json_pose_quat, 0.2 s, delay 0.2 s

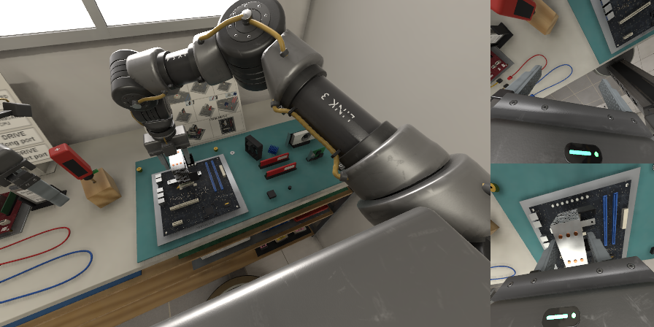R 543 50 129, 0 0 -100, 3 -100 0, 56. L 450 300 255, 0 0 -100, -71 -71 0, 110. Base. Head -20 51. Camera 122 -26 571, 59 -22 -77, -35 -94 0
{"right": {"position": [0.543, 0.050, 0.129], "rotation": [0.000, 1.000, 0.015, -0.001], "gripper": 0.056}, "left": {"position": [0.450, 0.300, 0.255], "rotation": [0.001, 0.924, -0.383, -0.002], "gripper": 0.110}, "base": [0.000, 0.000, 0.000], "head": [-0.357, 0.883]}

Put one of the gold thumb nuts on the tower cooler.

{"right": {"position": [0.543, 0.050, 0.147]}, "left": {"position": [0.452, 0.298, 0.292], "gripper": 0.070}, "base": [0.000, 0.000, -0.001], "head": [-0.355, 0.882]}
